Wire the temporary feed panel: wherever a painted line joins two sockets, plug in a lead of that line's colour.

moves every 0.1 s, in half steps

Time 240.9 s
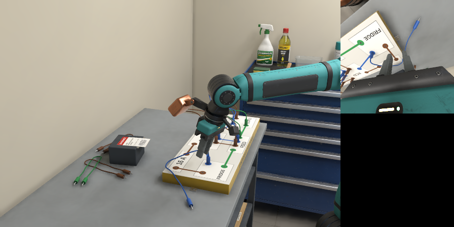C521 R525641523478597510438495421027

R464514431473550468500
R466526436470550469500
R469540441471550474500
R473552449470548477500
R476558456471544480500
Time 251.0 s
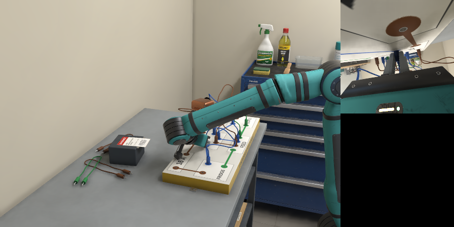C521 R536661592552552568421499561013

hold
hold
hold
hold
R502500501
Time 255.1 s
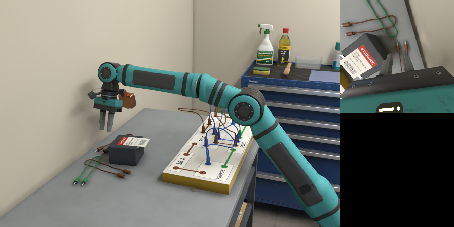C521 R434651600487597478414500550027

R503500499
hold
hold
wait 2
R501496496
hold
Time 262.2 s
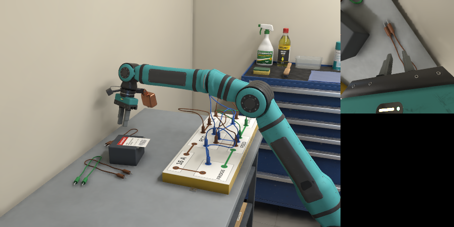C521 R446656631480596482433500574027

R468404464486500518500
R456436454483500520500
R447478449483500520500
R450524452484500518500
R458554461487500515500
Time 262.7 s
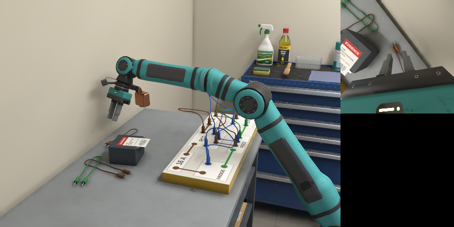C521 R436649622467590471433500574027

R473564472491500510500
R486558485496500507500
R496542492
R501524496
R501510496
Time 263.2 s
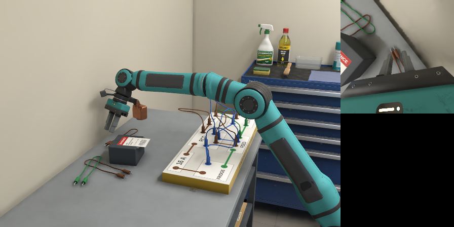C521 R433660620464588468433499574027

hold
hold
R503498499
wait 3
R501504496500488500500
R502514492498476499496
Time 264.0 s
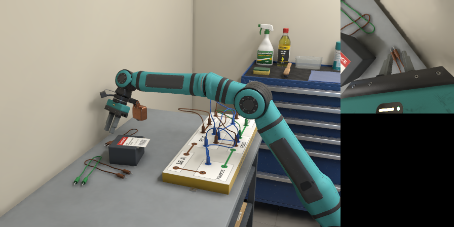C521 R433660619464588468432499573027

R501530490498462499500
R502540488497456501500
R501546490499464502500
R502546492
R503536497
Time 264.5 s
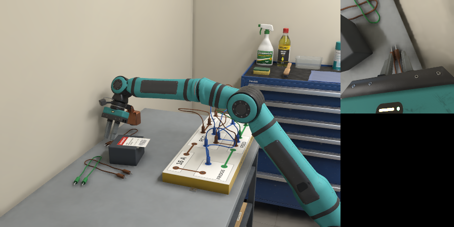C521 R433669618474587459415500553023

R503524497
R501520498
R500520500501500498477
hold
hold
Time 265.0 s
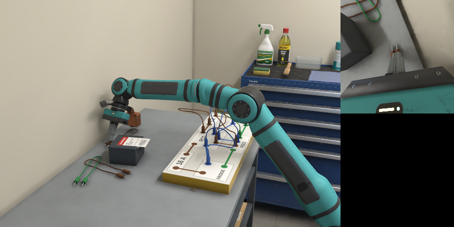C521 R433670617474587458415500553000

hold
hold
hold
hold
R501520498501500498528
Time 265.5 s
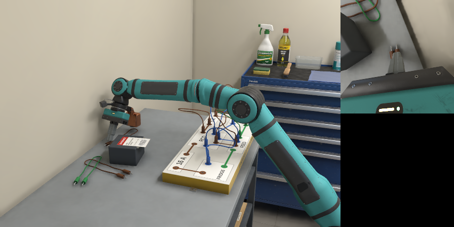C521 R433670618474587458415500553000

hold
hold
hold
hold
hold
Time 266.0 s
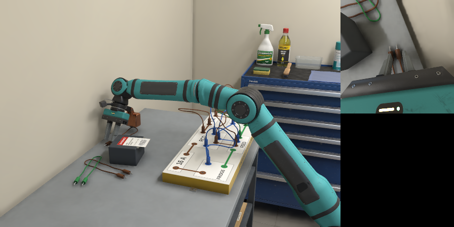C521 R433670618475587457415501553028

R501508498
R501492498
R501470498
R501448498
R503436497
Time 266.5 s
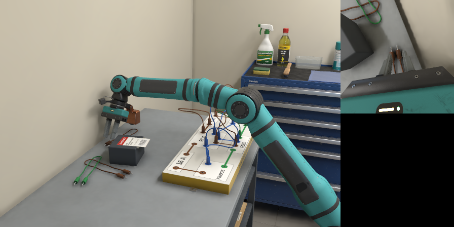C521 R433665618475587458415501553028

R505446497
R503468499
hold
hold
hold
hold
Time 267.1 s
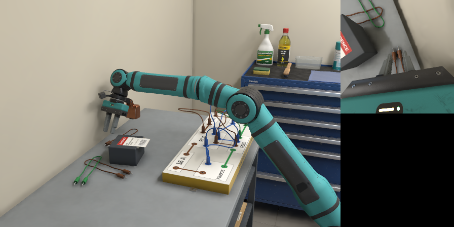C521 R433660618474587458415500553028

R504502506510500495496
R510510516518498489490
R513520525532496481500
R517528533539496477500
R514536528534496480500
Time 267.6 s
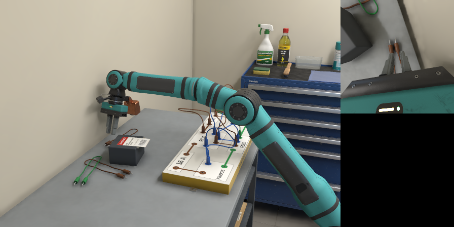C521 R435664622485596475414500551018

R512540521523498487500
R507540511513500494500
R503534503507500498497
R503524499
R503516499
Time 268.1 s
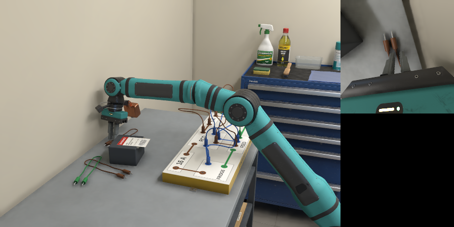C521 R436672625489598482414499551015

R503508499500500500500
R501502498500500500485
hold
hold
hold
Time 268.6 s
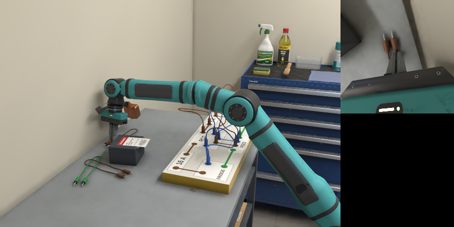C521 R436673625489598482414500551003

R503496499
R503494499
R503488499
R504482499
R508474507
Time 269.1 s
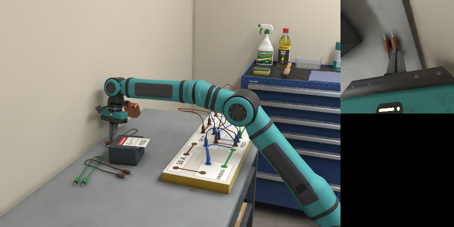C521 R436672625489598482414500551003

R517470520500498500500
R528474543
R539482561500496500500
R543494567500496500500
R541504560
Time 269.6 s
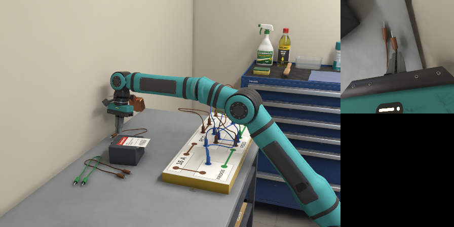C521 R442669635490598482413500549003

R531516542
R517522525
R508522509
R503514503
R503506499
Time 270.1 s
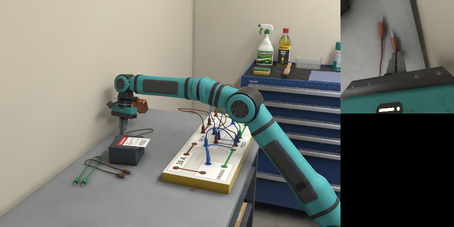C521 R445673640490598482412500548003

hold
hold
R503496499
hold
hold
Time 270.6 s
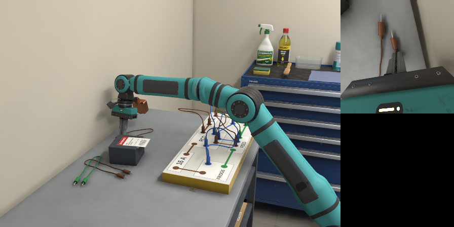C521 R445673640490598482412500548003

R503496499500498500521
hold
hold
hold
R503488499
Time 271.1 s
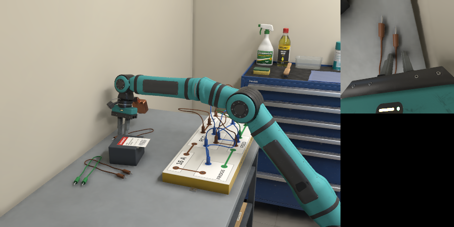C521 R445673640490598482412500547024

R503474499
R503462499
R501456498
R501462496
hold
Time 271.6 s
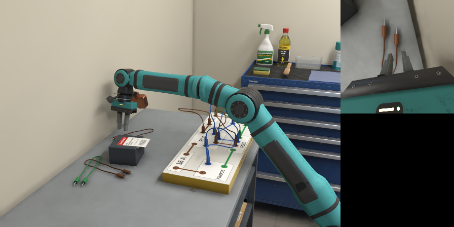C521 R445666640490598482412500548024

R503488499
hold
R503496499
hold
R501492496497500501500
R499484491494500504500
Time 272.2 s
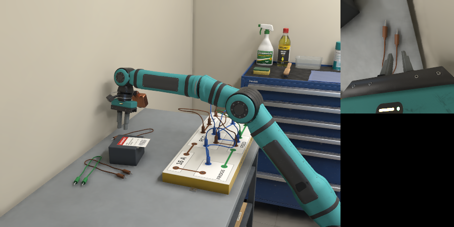C521 R445665640490598481412500548024

R494470485484500510503
R491452476474500515500
R488448473469500517500
R487456470468500519500
R488476473474500515500
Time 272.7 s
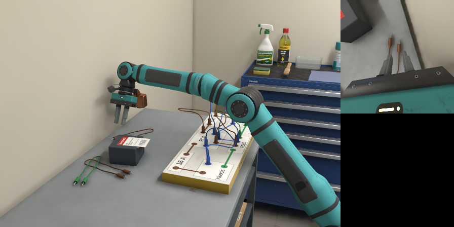C521 R443657635480591463412499548027

R493498483482500511500
R497512491490500505500
R501518496
R503512497
hold
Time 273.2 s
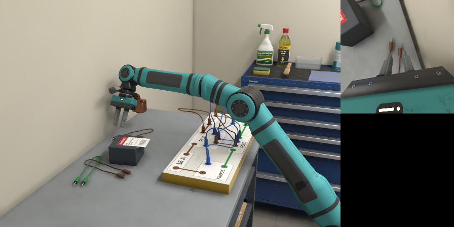C521 R442660634477588458412500548027

hold
R501498498
hold
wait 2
R499504496500512500500
R496514494499524502496
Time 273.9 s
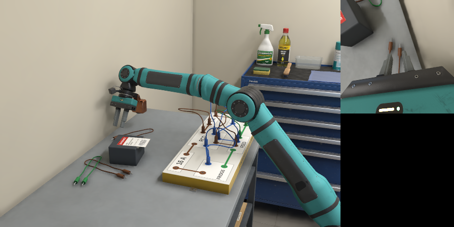C521 R442661634476588458413500549027

R492528493499536502500
R490538492499540502500
R491546495500530500500
R495548496
R500536500
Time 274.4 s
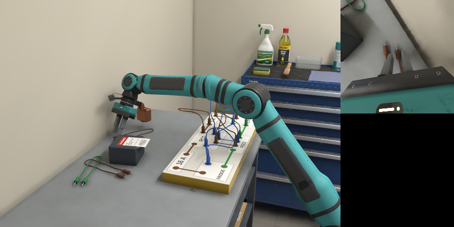C521 R439669632467587464426500567023

R503522499
R503508499
hold
hold
R503496499500500500477
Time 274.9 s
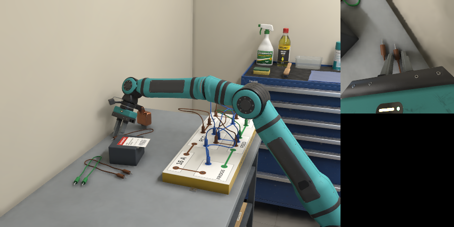C521 R439673633467587464426500567023

hold
hold
hold
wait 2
R501482496
R501466492502500501500
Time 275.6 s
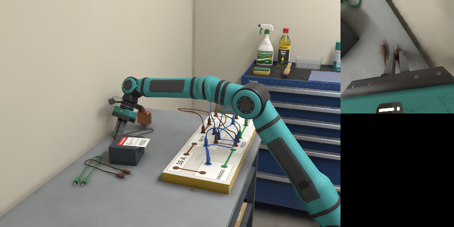C521 R439672633467587464426500567012

R495434477509498499500
R490410459517494499500
R480386432523490499500
R472376411530488499500
R466368398533488502500
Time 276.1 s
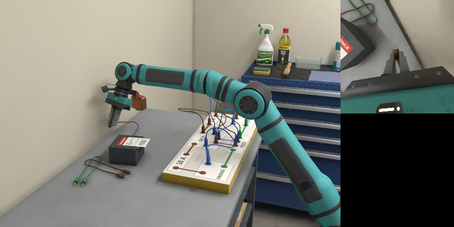C521 R435651621469592476422491562012

R463366389536488505500
R461364388537488510500
R461364386536488512500
R461364388537488516500
R460364390536488518500
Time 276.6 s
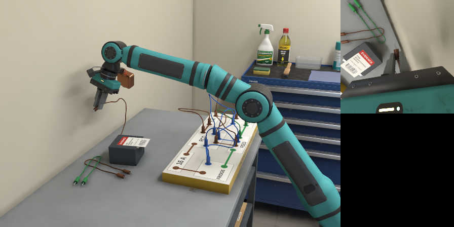C521 R427622597463593499419469550012

R463364400536488520500
R467368414535490522500
R474376437534492524500
R484384459536494524500
R492398480534494526500
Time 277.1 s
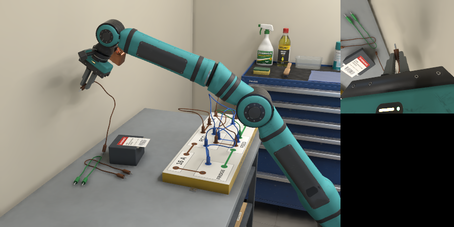C521 R421596582449584519423445533012

R496408494533496528500
R501412504531498527500
R506406513529498526500
R517388525527500526500
R529376541526502523500
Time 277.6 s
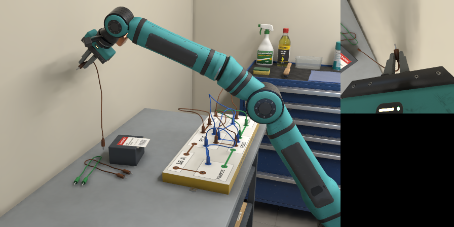C521 R421575585434566535435426517012

R545376557523506520500
R555392569523508514500
R559428576520512504500
R562464579518514491500
R565504578515518480500
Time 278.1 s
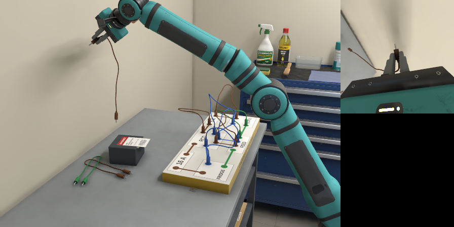C521 R433558600434557549439421510012

R568536575516520470500
R571572574516520463500
R572602570516520459500
R576624563515520454500
R584630553516518452500
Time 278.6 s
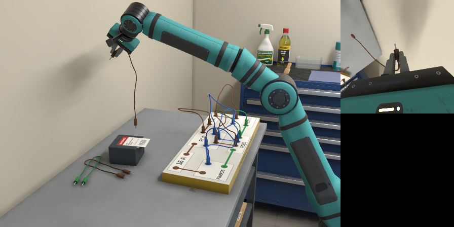C521 R447577616460565564421440512012

R598626530518516451500
R610618504518516451500
R626610476520514452500
R636606456520512452500
R643604443519508454500
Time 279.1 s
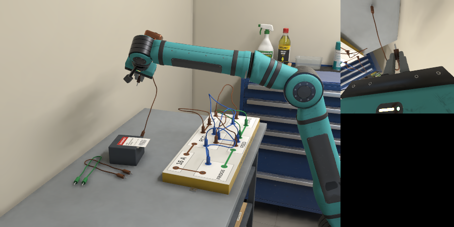C521 R472603615490563577406469513012

R649602437519508456500
R654602435517506459500
R658602434517504461500
R662602435513502466500
R659600438511502472500
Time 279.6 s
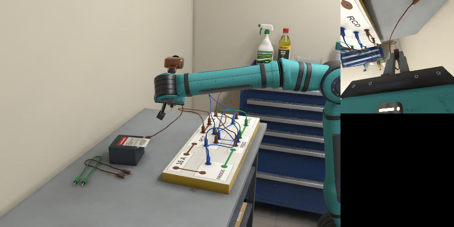C521 R505625602508552585401494513012

R637600448506502483500
R608598460
R570592472
R542582482
R520560492
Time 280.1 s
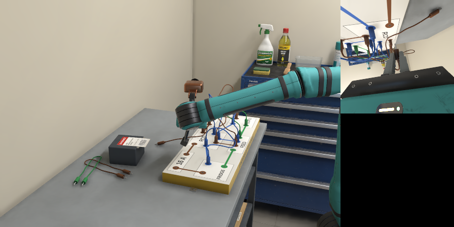C521 R524645596512550586401499514012

R508540496
R503518499500500500500
hold
R503500499
hold
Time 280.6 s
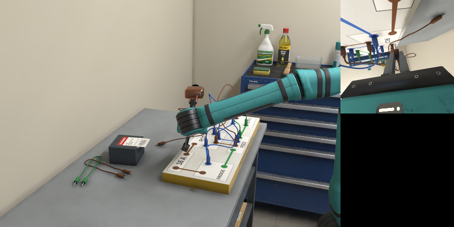C521 R524649595512550586401500514012

hold
hold
hold
R502498501
R501498503
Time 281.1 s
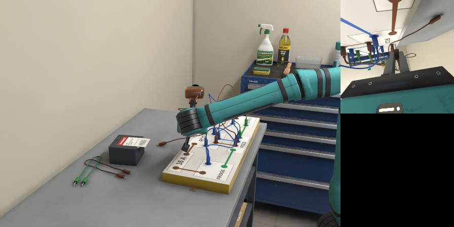C521 R524649595512550586401499514012

hold
hold
hold
hold
hold
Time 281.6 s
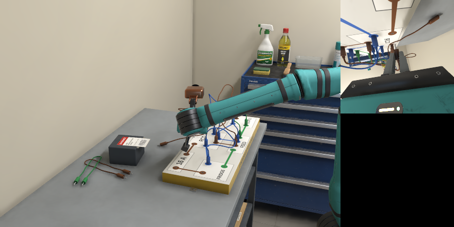C521 R524649596512550586401499514012

hold
hold
hold
hold
hold
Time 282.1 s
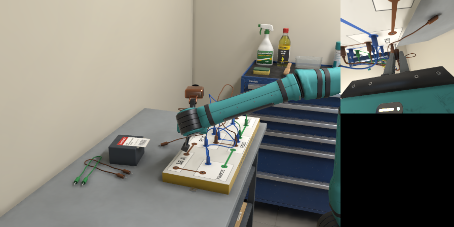C521 R524649596512550586401499514012

R502508501
R504518501
R504528501501500498500
R504532501
R502530501
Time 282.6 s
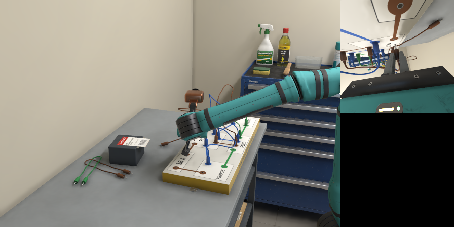C521 R524654596512550586401500514012

R502528501
R503524499
R503524499
R503526499
R503530499
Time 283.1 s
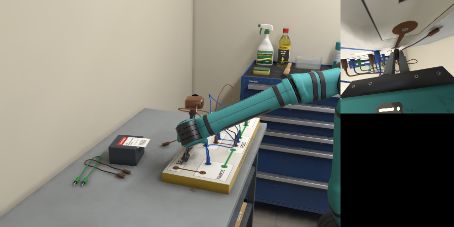C521 R524659596512549586401500514012

R503528499
R502526501
R502522501
hold
hold
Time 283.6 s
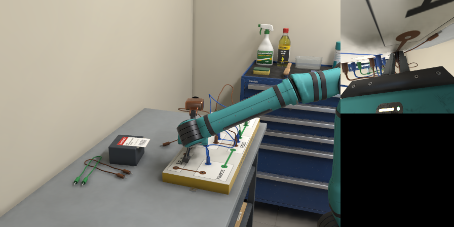C521 R524662596510553584401500512013

hold
R500498500503500499500
R500496500503502499500
R500500500503502499500
hold
